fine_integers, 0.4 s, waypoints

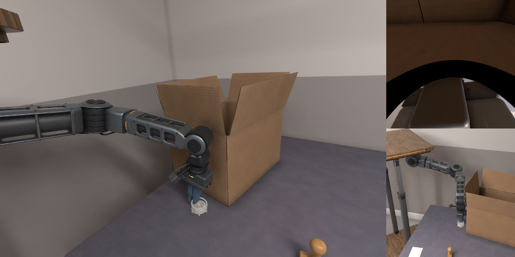R 450 -592 790, 13 13 -98, -69 -70 -18, 8. Camera -65 -559 1219, 94 -9 -33, -13 -99 -8
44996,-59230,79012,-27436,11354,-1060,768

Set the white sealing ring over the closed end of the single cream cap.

44978,-59031,78498,-27418,11355,-1154,608
